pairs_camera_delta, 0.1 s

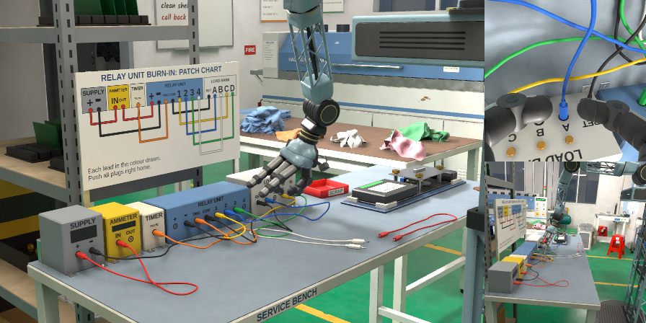R 126 96 1906, -36 89 28, -72 -7 -69, 23, tips 0 -25 158, 30 124 157, 0 22 160, -30 122 159. Base. Camera 571, -1 -98 -21

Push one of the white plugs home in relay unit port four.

position x=+22 y=-5 z=-31 rotation rx=-0.2 ry=+17.2 rz=+3.5 grip=-1 thumb thumb_x=+0 thumb_y=+1 thumb_z=+0 index index_x=+0 index_y=-1 index_z=+0 middle middle_x=+0 middle_y=+0 middle_z=+0 ring ring_x=+0 ring_y=+4 ring_z=-4
